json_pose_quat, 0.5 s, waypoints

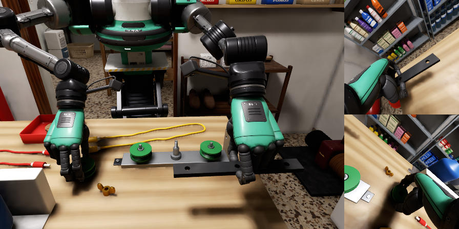R 610 -128 29, 1 0 -100, 100 -8 1, 49, tips 15 15 124, 24 80 125, 6 79 125, -10 40 62, -21 39 56. L 747 191 100, 0 0 -100, -100 9 0, 11, tips 17 -28 107, 18 -64 108, 7 -45 63, -10 -43 56, -22 -42 51. Base. Camera 1021 36 383, -87 11 -49, 13 99 0
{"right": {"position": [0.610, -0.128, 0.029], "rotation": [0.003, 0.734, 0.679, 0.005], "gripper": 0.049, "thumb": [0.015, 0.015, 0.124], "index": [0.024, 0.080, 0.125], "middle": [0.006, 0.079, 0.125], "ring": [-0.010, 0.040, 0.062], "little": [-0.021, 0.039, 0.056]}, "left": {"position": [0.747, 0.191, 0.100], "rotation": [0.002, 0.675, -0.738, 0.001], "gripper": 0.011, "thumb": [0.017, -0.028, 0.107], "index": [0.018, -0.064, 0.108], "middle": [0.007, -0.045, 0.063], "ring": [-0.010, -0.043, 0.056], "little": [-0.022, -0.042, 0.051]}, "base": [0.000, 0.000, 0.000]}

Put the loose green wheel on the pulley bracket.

{"right": {"position": [0.605, -0.083, 0.101], "gripper": 0.033, "thumb": [0.016, 0.033, 0.121], "index": [0.023, 0.069, 0.124], "middle": [0.006, 0.069, 0.124], "ring": [-0.010, 0.041, 0.057], "little": [-0.021, 0.041, 0.052]}, "left": {"position": [0.747, 0.191, 0.101], "gripper": 0.000, "thumb": [0.016, -0.033, 0.105], "index": [0.019, -0.055, 0.103], "middle": [0.007, -0.044, 0.063], "ring": [-0.011, -0.042, 0.056], "little": [-0.022, -0.041, 0.051]}}
